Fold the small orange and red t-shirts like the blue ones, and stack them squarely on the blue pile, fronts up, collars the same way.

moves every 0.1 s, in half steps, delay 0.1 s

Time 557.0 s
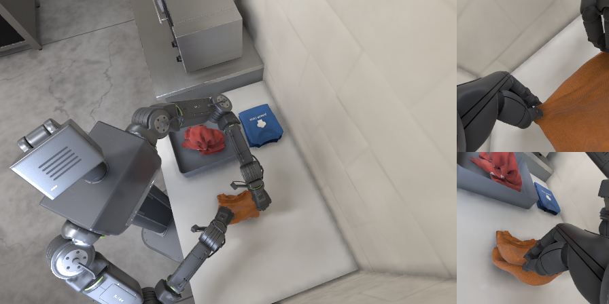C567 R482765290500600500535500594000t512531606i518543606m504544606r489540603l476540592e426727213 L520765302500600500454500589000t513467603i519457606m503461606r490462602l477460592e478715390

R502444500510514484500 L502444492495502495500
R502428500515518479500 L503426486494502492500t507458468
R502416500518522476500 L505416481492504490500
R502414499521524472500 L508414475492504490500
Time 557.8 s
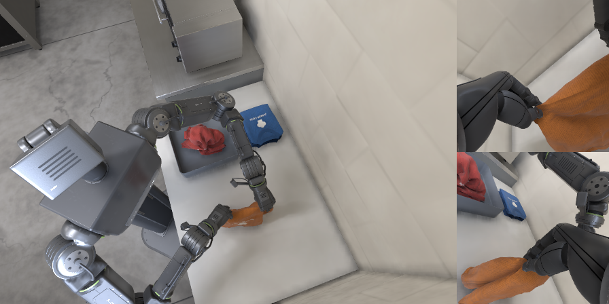C567 R485743290527595515552473581000t512532605i518543606m504544607r489539603l476540592e417728209 L523743295509599492458511590000t513467603i519456606m503461606r490462602l477460592e483710389

R507440479513536482500 L517440449489506487500
R511444472512538484500 L521442441489508487500
R515446465512540486500 L520446435488508489500
R518452459509538488500 L521450433488508489500
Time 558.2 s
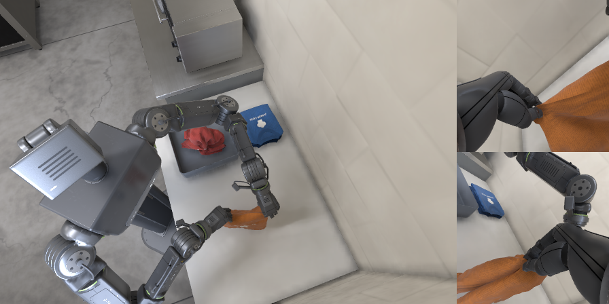C567 R487735287537592515562464570000t512532605i518543606m503544607r489539603l476540592e414731210 L526735288515598487461518590000t513467603i519456606m503462605r490462602l477460592e486711385

R514464468506528491500 L514464450
R507480479503516495500
L501492488
L497496497499500498500
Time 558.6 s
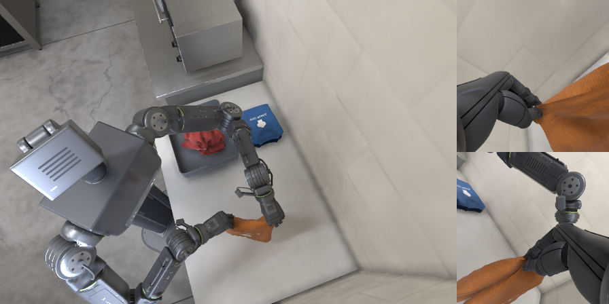C567 R489730282543590513570459559000t512532605i518543606m503544607r489539603l476540592e411733212 L529730280518597482465523591000t513467603i519456606m503462605r490462602l477460592e489711378

hold
hold
hold
R499498498500502498500 L499498496
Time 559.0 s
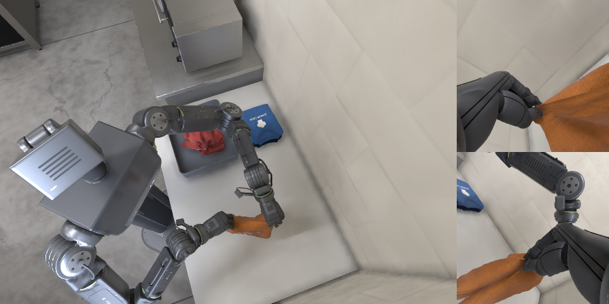C567 R489730282543589512570458558000t512532605i518543606m503544607r489539603l476540592e411733212 L528730280519597482465524590000t513467603i519456606m503462605r490462602l477460592e489712378

R506488483503510497500 L506488475497502497500
R512478466506520493500 L514478452496504493500
R521470448506528491500 L519470431492506490500
R525470438509532490500 L522470419492508490500
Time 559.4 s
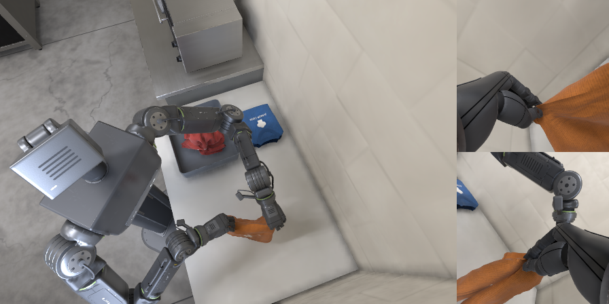C567 R491728279545588511572456554000t512532605i518543606m503544607r489539603l476540592e410733212 L530728276520596480466526591000t513467603i519456606m503462605r490462602l477460592e490712375

R526472434509532490500 L523472415490508489500
R527478432509532490500 L523476413490506489500
R527482432507530489500 L521480415490506489500
R526486434507530489500 L521484415490506489500
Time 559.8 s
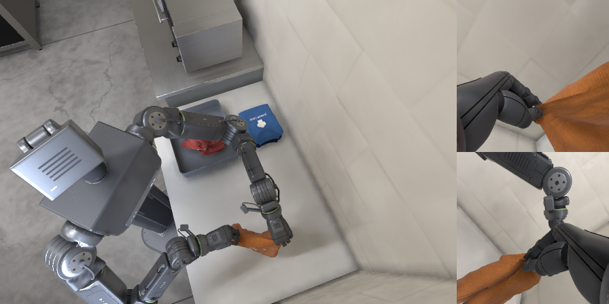C567 R496724269551586507578450539000t512532605i518543606m503544607r490539603l476540592e407734212 L534724263524594475471532590000t513467603i519456606m503462605r490462602l477460592e494712364

R523490442504526491500 L518488426
R518494453504520493500 L514492442493504494500
R510496469 L509496465
hold
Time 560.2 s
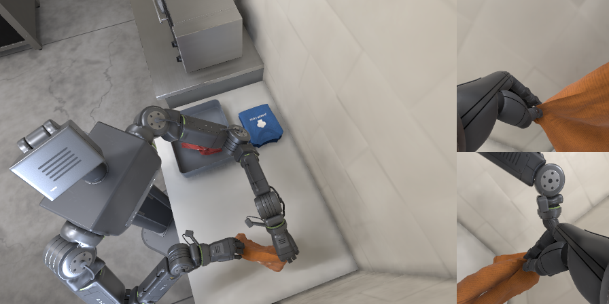C567 R500723259556583503580446526000t512532605i518543606m503544607r490539603l476540592e404734212 L538723251527592470475536590000t513467603i519456606m503462605r490462602l477460592e496712352

L499498496499500498500
hold
hold
hold
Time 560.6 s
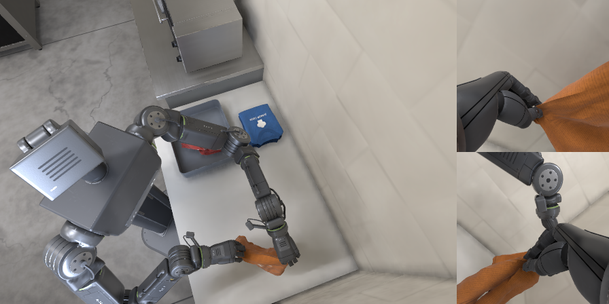C567 R500723258556583502580445526000t512532605i518543606m503544607r490539603l476540592e404734211 L538723250528591470476537590000t513467603i519456606m503462605r490462602l477460592e496712351

hold
hold
hold
R499498504
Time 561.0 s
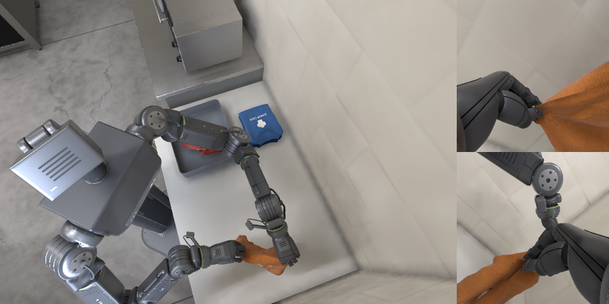C567 R500723258556583502580445526000t512532605i518543606m503544607r490539603l476540592e404734211 L538723250528591470476537590000t513467603i519456606m503462605r490462602l477460592e496712351

hold
hold
hold
hold
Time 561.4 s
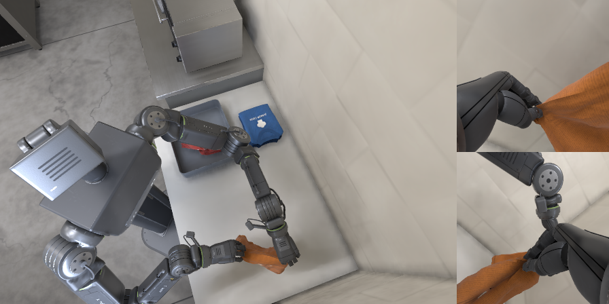C567 R500723259556583502580445526000t512532605i518543606m503544607r490539603l476540592e404734212 L538723250528591470476537590000t513467603i519456606m503462605r490462602l477460592e496712351

hold
hold
hold
hold
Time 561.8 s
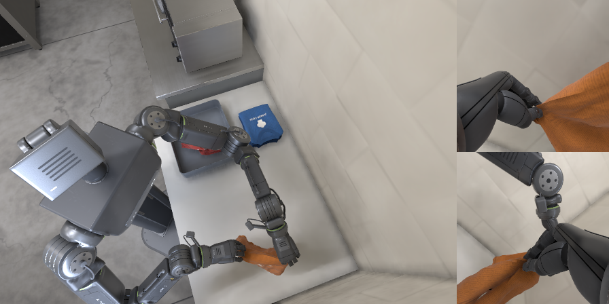C567 R500723259556583502580445526000t512532605i518543606m503544607r490539603l476540592e404734212 L538723250528591470476537590000t513467603i519456606m503462605r490462602l477460592e496712351

B500501503
B501504511
L499498504 B501509523
B502514536
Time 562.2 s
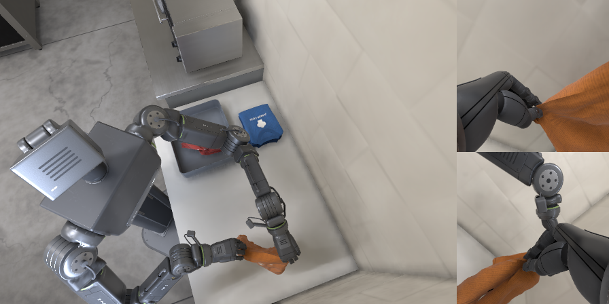C567 R501723261556583503579445527000t512532605i518543606m503544607r490539603l476540592e406734212 L539723253528591471474537589000t513467603i519456606m503462605r490462602l477460592e496712353

B502519548
B502523558
B502527566
B502529573
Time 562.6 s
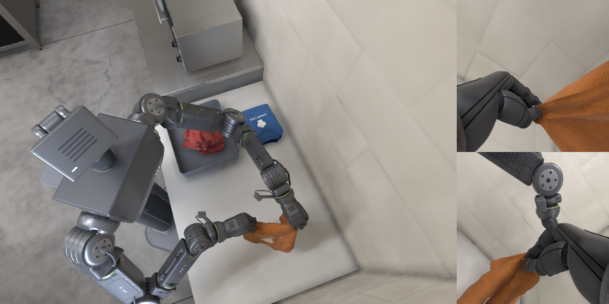C567 R512723288555583512574445540000t512532605i518543606m503544607r490539603l476540592e427734225 L551723287533591475459537584000t513467603i519456606m503462605r490462602l477460592e491712379

B502531579
B502531582
B502532583
B502532581
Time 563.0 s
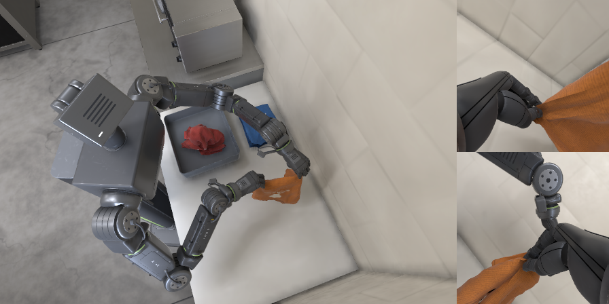C567 R518723322551583523564445554000t512532605i518543606m503544607r490539603l476540592e444734240 L556723328537591482444537574000t513467603i519456606m503462605r490462602l477460592e481712402

L496498499 B502531578
B503528572
B502525566
B502522557
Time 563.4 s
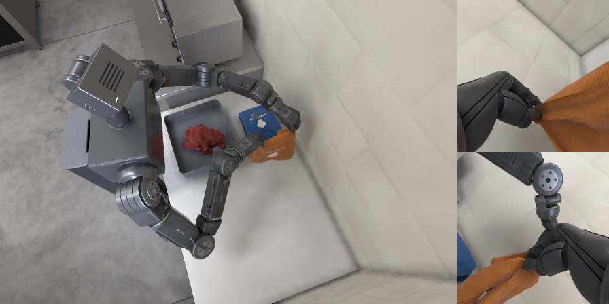C567 R517723360545583533551445566000t512532605i518543606m503544607r490539603l476540592e463734264 L553723374540591490429537560000t513467603i519456606m503462605r490462602l477460592e463712430

B502518546
B502514534
B501509522
hold
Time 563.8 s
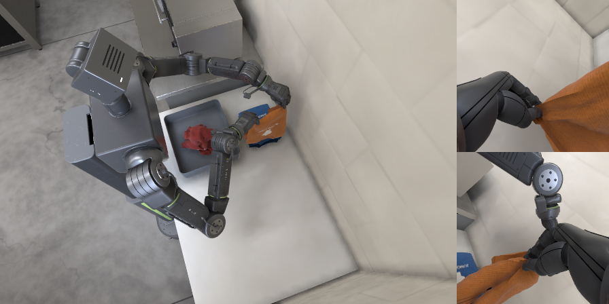C567 R513723381541583539543445572000t512532605i518543606m503544607r490539602l476540592e472734281 L547723399541591495422537551000t513466603i519456606m503463605r490462602l477460592e449712446

hold
hold
hold
hold
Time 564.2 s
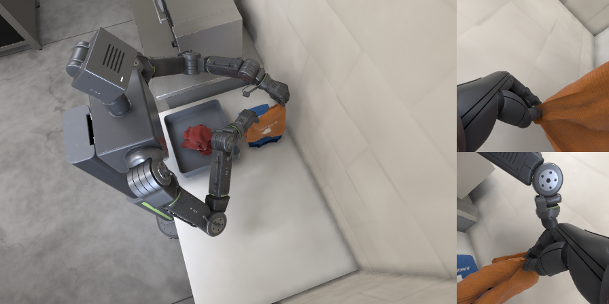C567 R513723381540583539542445572000t512532605i518543606m503544607r490539602l476540592e473734283 L546723400541591496422537550000t513466603i519456606m503463605r490462602l477460592e448712447

hold
hold
hold
hold
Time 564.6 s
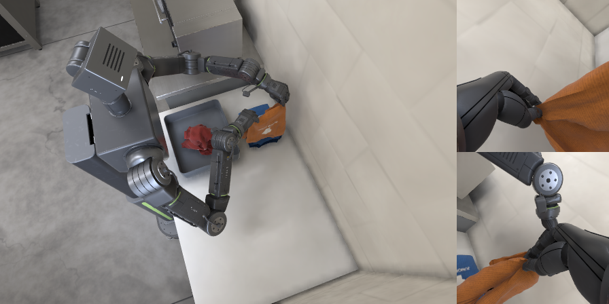C567 R513723382540583539542445572000t512532605i518543606m503544607r490539602l476540592e473734283 L546723400541591496422537550000t513466603i519456606m503463605r490462602l477460592e448712447

hold
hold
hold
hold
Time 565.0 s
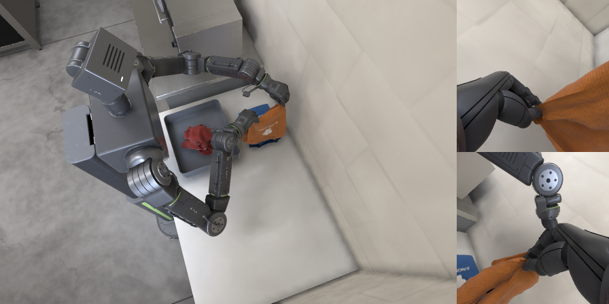C567 R513723382540583539542445572000t512532605i518543606m503544607r490539602l476540592e473734283 L546723400541591496422537550000t513466603i519456606m503463605r490462602l477460592e448712447

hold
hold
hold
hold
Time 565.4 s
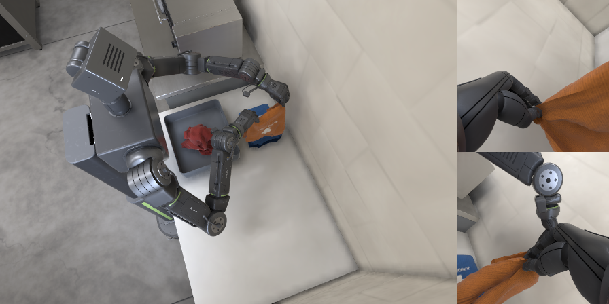C567 R513723382540583539542445572000t512532605i518543606m503544607r490539602l476540592e473734283 L546723400541591496422537550000t513466603i519456606m503463605r490462602l477460592e448712447

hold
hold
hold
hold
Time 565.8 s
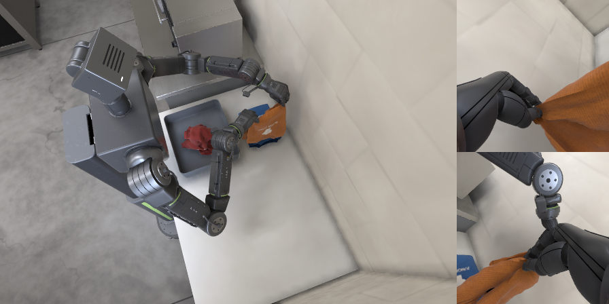C567 R513723382540583539542445572000t512532605i518543606m503544607r490539602l476540592e473734283 L546723400541591496422537550000t513466603i519456606m503463605r490462602l477460592e448712447

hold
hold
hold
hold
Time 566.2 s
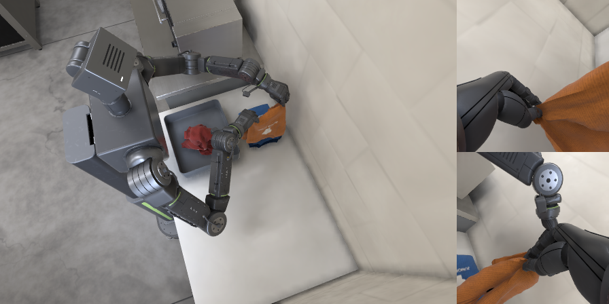C567 R513723382540583539542445572000t512532605i518543606m503544607r490539602l476540592e473734283 L546723400541591496422537550000t513466603i519456606m503463605r490462602l477460592e448712447

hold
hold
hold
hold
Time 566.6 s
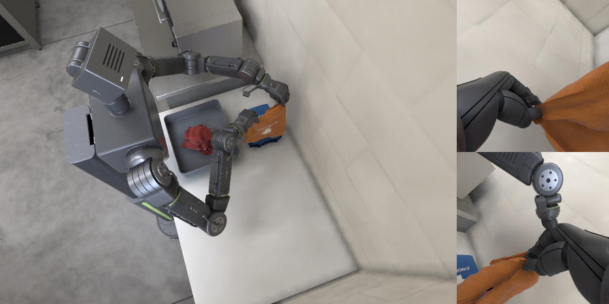C567 R513723382540583539542445572000t512532605i518543606m503544607r490539602l476540592e473734283 L546723400541591496422537550000t513466603i519456606m503463605r490462602l477460592e448712447

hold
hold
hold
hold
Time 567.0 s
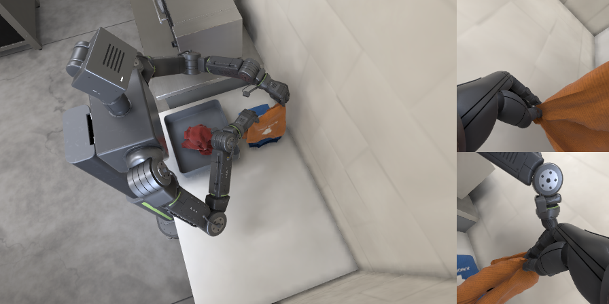C567 R513723382540583539542445572000t512532605i518543606m503544607r490539602l476540592e473734283 L546723400541591496422537550000t513466603i519456606m503463605r490462602l477460592e448712447

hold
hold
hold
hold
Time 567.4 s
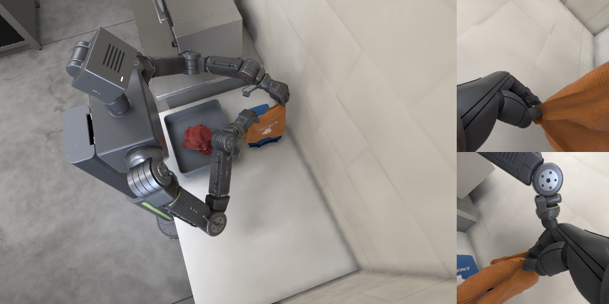C567 R513723382540583539542445572000t512532605i518543606m503544607r490539602l476540592e473734283 L546723400541591496422537550000t513466603i519456606m503463605r490462602l477460592e448712447

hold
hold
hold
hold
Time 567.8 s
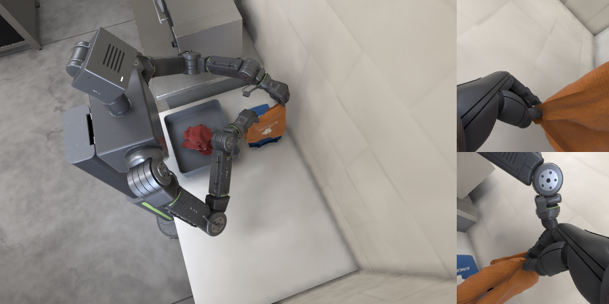C567 R513723382540583539542445572000t512532605i518543606m503544607r490539602l476540592e473734283 L546723400541591496422537550000t513466603i519456606m503463605r490462602l477460592e448712447

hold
R498502500 L498502500
R498512500e502514500 L498512500e502514499
R498528500e502528500 L498526500e502528499
R498538500e502540500 L498536500e502540499
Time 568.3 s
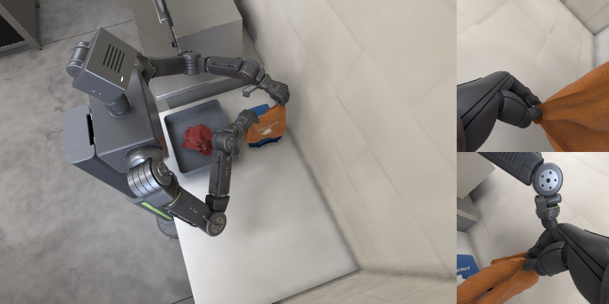C567 R513724382540583539542445572000t512532605i518543606m503544607r490539602l476540592e473736282 L546724400541591496422537550000t513466603i519456606m503463605r490462602l477460592e448713447

R498534500e504536501 L498534500e502536500
Re502524500
hold
hold
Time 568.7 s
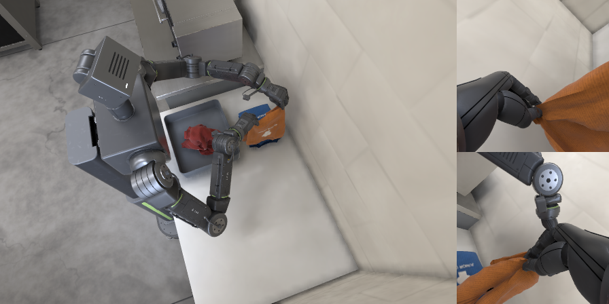C567 R513729382540583539542445572000t512532605i518543606m503544607r490539602l476540592e473741283 L547729400541591496422537550000t513466603i519456606m503463605r490462602l477460592e448718447

R496500499
hold
hold
hold
R503502505496500499500 L505502497502504499500
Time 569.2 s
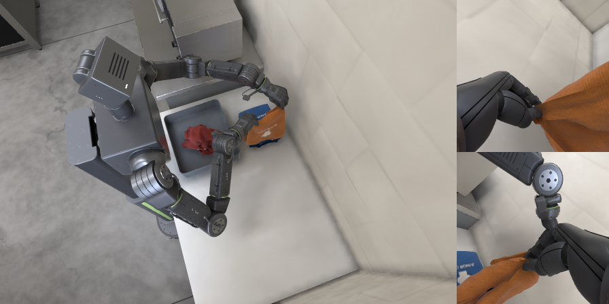C567 R513729382540583539542445572000t512532605i518543606m503544607r490539602l476540592e473741283 L546729400541591496422537550000t513466603i519456606m503463605r490462602l477460592e448718447

R508508510495498497500 L514508493507510498500
R514516518489498495500 L525516492514520495500
R519524523485496494500 L533524492518528492500
R520530526481496493500 L532530497521532491500
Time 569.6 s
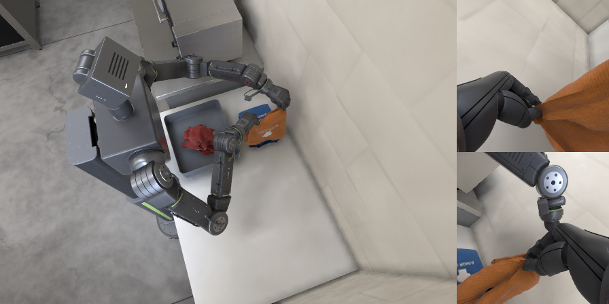C567 R514730383541584536541447575000t512532605i518543606m503544607r490539602l476540592e474740284 L549730399542591497426536556000t513466603i519456606m503463605r490462602l477460592e449717447

R518536527481494493500 L526536502521532491500
R508542527484494498500 L513540514
R499546529487494503500 L503546521
R492548531488494505500 L493548529502506499500
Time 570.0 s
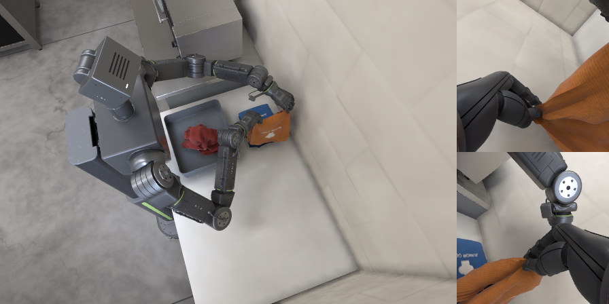C567 R517736387542586530537454580000t512532605i518543606m503544607r490538602l476540592e477739288 L553736400545589499437532570000t513466603i519456606m503463605r490462602l477460592e452715445

R490548533490494508500 L488550532
R489548534492496508500 L486550534
R488548534492496508500 L488548534
R487546536492496508500 L487548536
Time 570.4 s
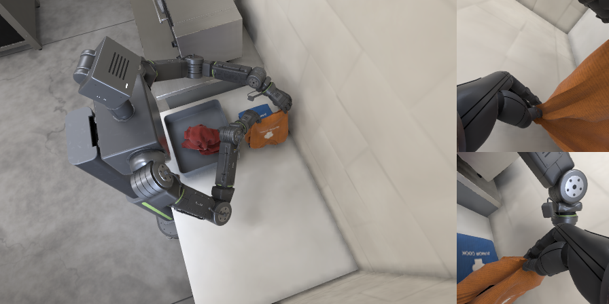C567 R516745393538589525537460584000t512532605i518543606m503544607r490538602l476540592e477741293 L552745406545589499438532572000t513466603i519456606m503463605r490462602l477460592e449717447

R487546538492496508500 L487548536
R487546538492496508500 L485548537
R487546538492496508500 L485548537
R485546537492496508500 L484546539
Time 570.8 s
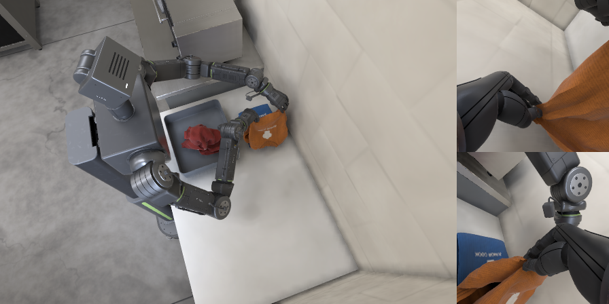C567 R514753399533592522537466587000t512532605i518543606m503544607r490538602l476540592e476742299 L550753412545589499438532572000t513466603i519456606m503463605r490462602l477460592e445720448

R487542536494498509500 L485542535
R489530526494498507500 L488530526
hold
L495506503
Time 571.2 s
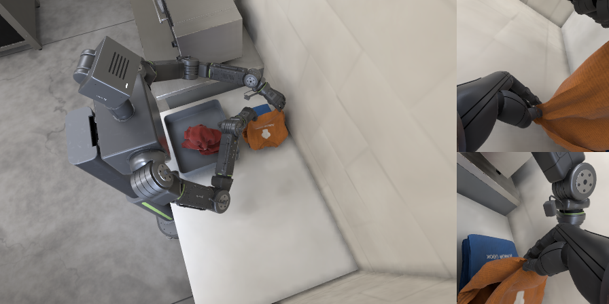C567 R512758404529594519537470588000t512532605i518543606m503544607r490538602l476540592e476742303 L549758416546589499438532572000t513466603i519456606m503463605r490462602l477460592e443721449

R496500499
hold
hold
hold
hold
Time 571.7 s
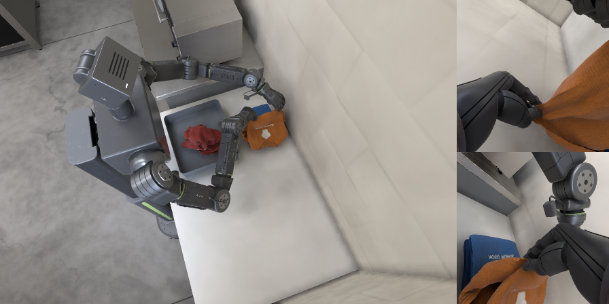C567 R512759404529594519537471588000t512532605i518543606m503544607r490538602l476540592e476742304 L548759417545589499438532572000t513466603i519456606m503463605r490462602l477460592e443721449

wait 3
R497500505500500502500 L495498505
R492500517 L492500515
R487504530497498505500 L487502528
R482508541495496505500 L482506539
R480510547494496507500 L478510546
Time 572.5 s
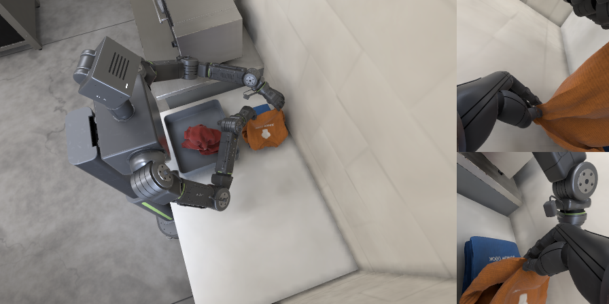C567 R511759407527594518537472589000t512532605i518543606m503544607r490538602l476540592e476742308 L547759419545589499438532572000t513466603i519456606m503463605r490462602l477460592e441721450

R480514549494496507500 L478514548
R482518547494496507500 L478520546
R483524545494496509500 L481524543
R484528541494496509500 L484530539
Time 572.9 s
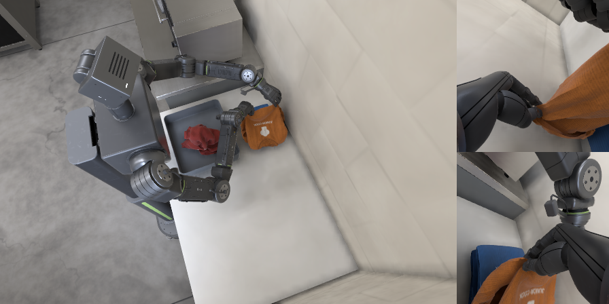C567 R508761413524596516536476590000t512532605i518543606m503544607r490538602l476540592e476741313 L545761426545589499438532572000t513466603i519456606m503463605r490462602l477460592e439722452

R485534537494496507500 L485534537
R486538534494496507500 L486540534
R488540532494496507500 L486542532
R489542530494496507500 L487542530
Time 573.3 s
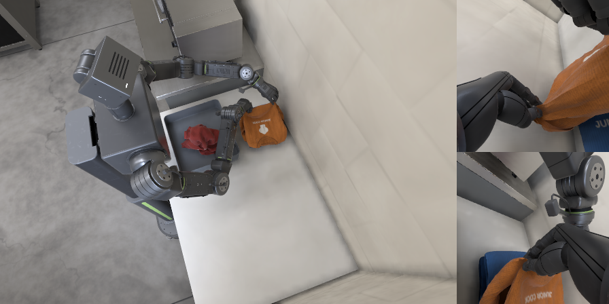C567 R506767420519597513535481592000t512532605i518543606m503544607r490538602l476540592e475740320 L542767432545589499438532572000t513466603i519456606m503463605r490462602l477460592e437723452

R489542530494496507500e508484533 L487542528
R487542530494498507500e519478531 L487542528
R487542528494498507500e526472529 L487542528
R488544526494498509500e525470531 L487544528
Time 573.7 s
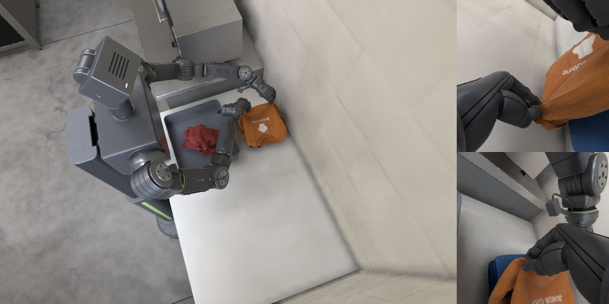C567 R504774425515598510534485593000t512532605i518543606m503544607r490538602l476540592e475738325 L541773437545589499438532572000t513466603i519456606m503463605r490462602l477460592e436726450

R489544526496498509500e522468534 L488544526
R490546524494496509500e520468538 L488546524
R492546523494496509500e517466539 L488546522
R493540519494496509500e513470538 L491542518
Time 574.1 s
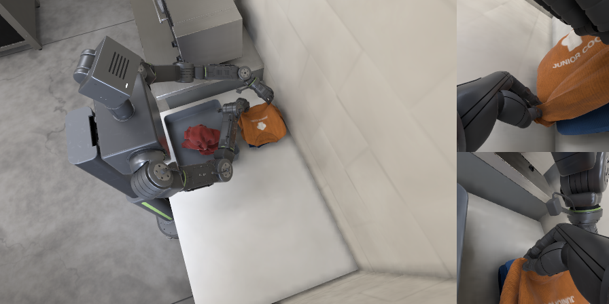C567 R502781429511599507534490594000t512532605i518543606m503544607r490538602l476540592e479734330 L539781442545589499438532572000t513466603i519456606m503463605r490462602l477460592e437727448

R497530512496498507500e509474531 L493532513
R497518505497498505500e505484522 L494520507
hold
hold
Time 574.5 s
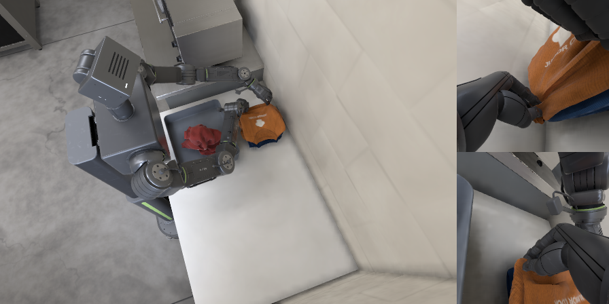C567 R502786432507600504532494594000t512532605i518543606m503544607r490538602l476540592e481730335 L538786444546589499438533572000t513466603i519456606m503463605r490462602l477460592e439728445

Li494532480
R500504500
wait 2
R497498503 L497502505
R496492507e507490506 L496496509
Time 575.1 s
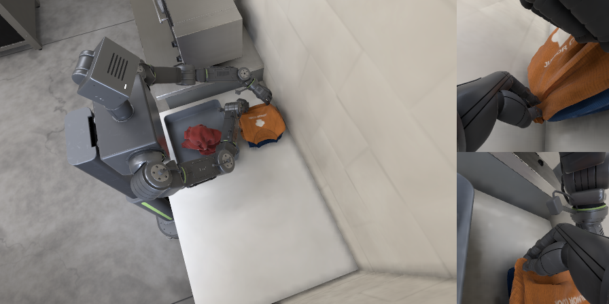C567 R502786432506600504532495595000t512532605i518544606m503544607r490538602l476540592e481729336 L538786444546589499438533572000t513466603i519455606m503463605r490462602l477460592e439728445

R495490511e510486511 L495494513
R495490513e510482511 L495494513
Re506488510 L496494509
hold
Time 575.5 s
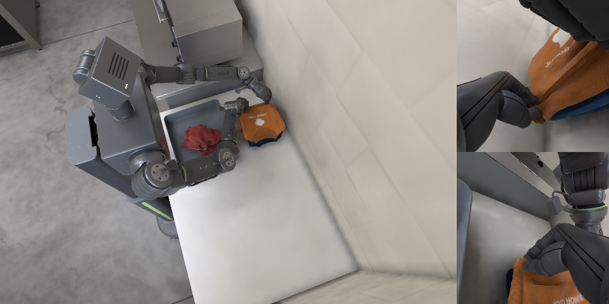C567 R501786434506600504532495595000t512532605i518543606m503544607r490538602l476540592e482728337 L537785446545589499438532571000t513466603i519456606m503463605r490462602l477460592e438728446

hold
hold
hold
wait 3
R497498495
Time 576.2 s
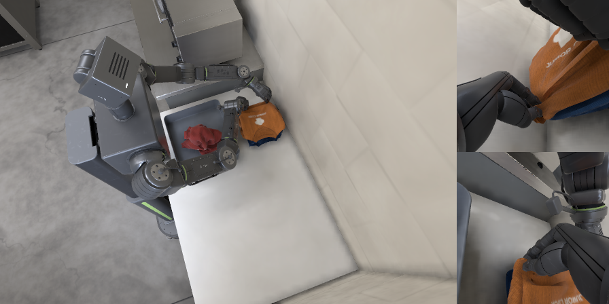C567 R501785434506600504532495595000t512532605i518543606m503544607r490538602l476540592e482727337 L537785447545589499438532572000t513466603i519456606m503463605r490462602l477460592e438728446

hold
R499500496
hold
hold
R499498498
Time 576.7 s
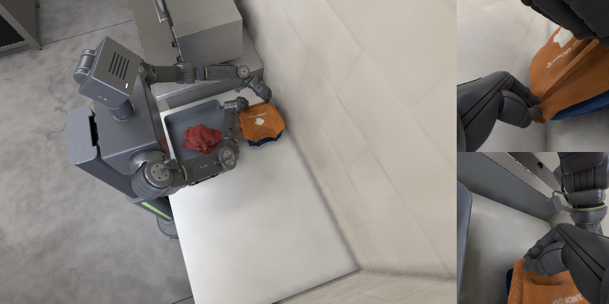C567 R501785434506600504532495595000t512532605i518543606m503544607r490538602l476540592e482727337 L537785447545589499438532572000t513466603i519456606m503463605r490462602l477460592e438728446

hold
Rt509549462 Lt507459469
R498498500t508545469i497475485m501485491r499502500l500502500 L496498499t506463474i495527484m502510493r500498500l499498500
R498498501t503524488i499491495m500497496r499508500l499508501e504490507 L494498501t502481491i498511494m500497498r499490501l498493501
R499498506t501498498i500508499m500510499r499516501l499516500e505484512 L491498504t500505500i499493499m500488499r499486501l499484501
R500498508t500489499i500515500m500512499r499516500l500517500e507482514 L488498505t499513502i499486500m500484501r500486500l500483500
R500496508t501486500i499513499m500511499r501511500l501510499e507482514 L488496505t499517502i498489498m501483500r501492499l501489499
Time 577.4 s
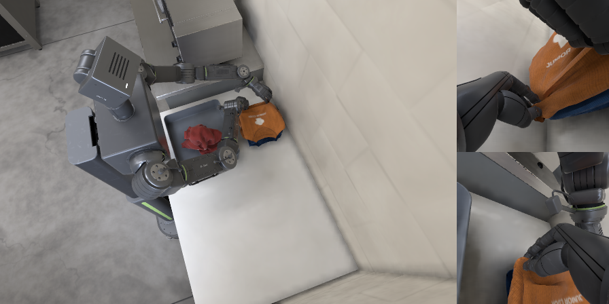C567 R501785434506600504532495595002t512533604i518546606m503548606r489546602l475548593e483726338 L537785447545589499438532572000t513464602i520452606m503457605r489454603l475453593e437728447

R501494506i500508500m500506500r501506500l501505499e509482513 L488494505t499512502i498491499m501489501r501493499l501495499
R499490504t500496501i500501500m500501500e510482509 L491490504t500504500m500496500r500496500
R500486502r500501500e511482507 L493486502t500499500i500500501m500501500l501499500
R498486500t500501500e509484504 Li501502501
